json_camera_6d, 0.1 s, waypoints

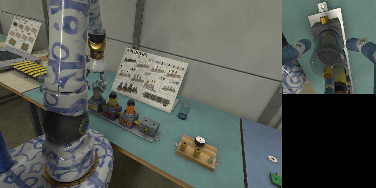R -218 -36 776, -14 87 48, 94 -4 33, 62, tips 0 -40 147, 34 19 147, -33 20 147. Base. Camera 510, 13 -87 -48
{"arm": {"position": [-0.218, -0.036, 0.776], "rotation": [-0.307, -0.499, 0.811, 0.942, -0.038, 0.334], "gripper": 0.062, "thumb": [0.000, -0.040, 0.147], "index": [0.034, 0.019, 0.147], "middle": [-0.033, 0.020, 0.147]}, "base": [0.000, 0.000, 0.000]}

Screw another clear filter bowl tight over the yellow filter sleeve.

{"arm": {"position": [-0.214, -0.072, 0.756], "rotation": [-0.312, -0.501, 0.807, 0.941, -0.042, 0.337], "gripper": 0.067, "thumb": [0.000, -0.042, 0.147], "index": [0.036, 0.020, 0.147], "middle": [-0.036, 0.021, 0.147]}, "base": [0.000, 0.000, 0.000]}
